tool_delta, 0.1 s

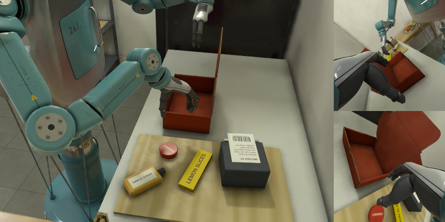R 26 552 687, -2 100 -3, 93 3 37, 71, tips 15 5 125, 21 90 126, 4 92 125. L 114 478 1023, -4 97 -24, 18 24 95, 96, tips 15 12 123, 21 -106 124, 4 -106 125. Base. Camera 675, 0 63 78, 100 1 0

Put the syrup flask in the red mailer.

R493491502499500525505t500496500i500502500m500501500 L500500500500500500499t500500501i500500500m500500500
